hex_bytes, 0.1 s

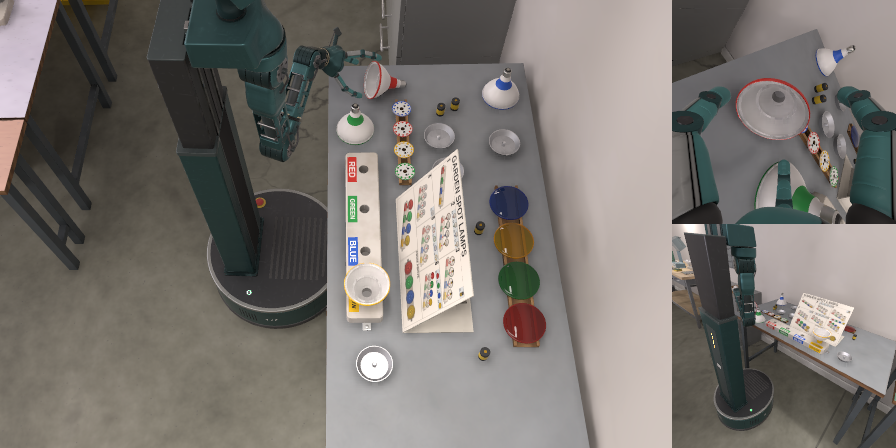R 44 1636 1425, 83 55 9, 34 -36 -87, 135, tips 0 -76 153, 66 38 153, -66 38 153. Base. Camera 1741, -2 88 47, 100 3 0

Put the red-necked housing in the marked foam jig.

79C7D18167CE8A87AB164800800800800800800800800800800800800
